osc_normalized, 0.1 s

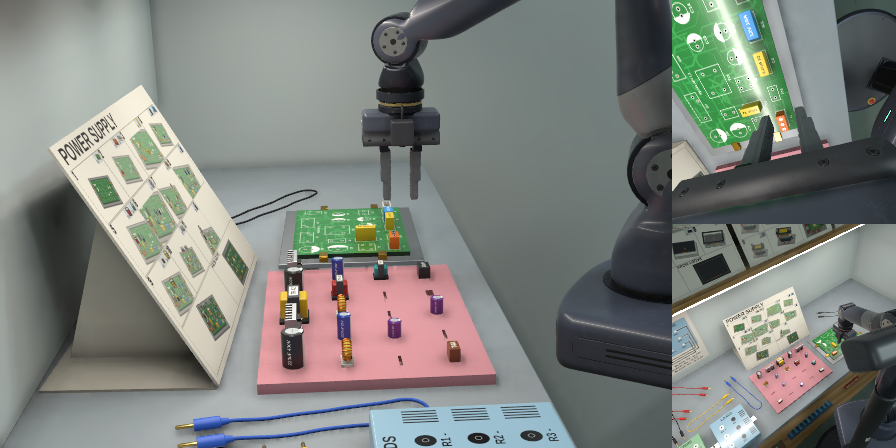R 429 86 91, 1 0 -100, -85 -53 -1, 29. Camera -205 1293 453, 50 -81 -29, -85 -52 -3

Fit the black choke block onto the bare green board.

[-0.090, 0.111, -0.001, 0.001, 0.002, 0.007, 0.48]
